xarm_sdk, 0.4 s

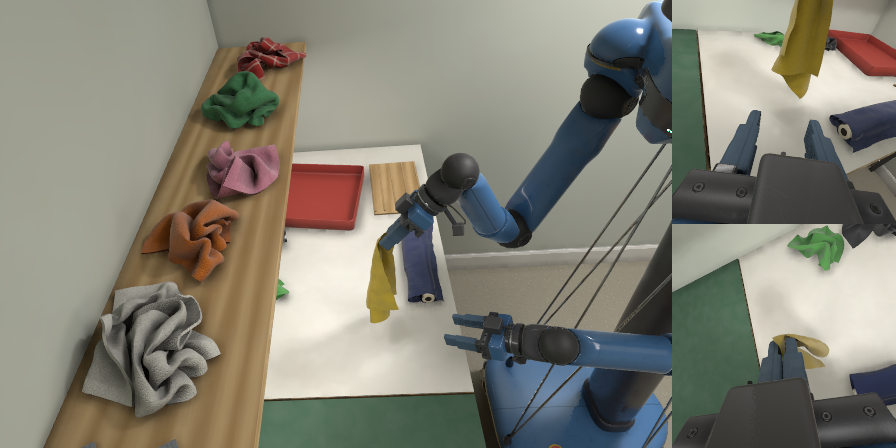R 585 5 1083, 66 9 -74, -9 -98 -20, 6. L 439 111 889, 85 -43 -31, -45 -89 0, 51. Base. Camera 630 775 1855, 6 -73 -68, -100 -1 -8
right.set_servo_cartesian([585.2, 5.5, 1083.4, -164.9, -39.7, -15.3])
right.set_gripper_position(50)
left.set_servo_cartesian([439.0, 110.6, 889.1, -179.8, -72.0, -27.1])
left.set_gripper_position(458)
base.move(0.0, 0.0, 0.0)

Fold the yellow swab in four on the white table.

right.set_servo_cartesian([585.1, 5.5, 1083.4, -164.9, -39.7, -15.3])
right.set_gripper_position(0)
left.set_servo_cartesian([438.9, 110.6, 889.1, -179.8, -72.0, -27.1])
base.move(0.1, 0.0, 0.0)
